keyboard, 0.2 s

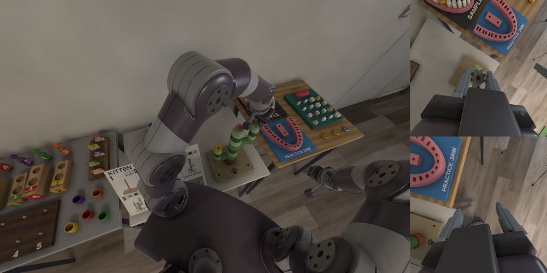R 491 674 220, 31 90 30, 71 -1 -70, 78. L 233 520 424, 29 92 25, 66 0 -75, 36. Base. Head 25 57. Camera 892, 0 84 55, 100 0 0

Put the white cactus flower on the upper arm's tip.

L> f5 x2
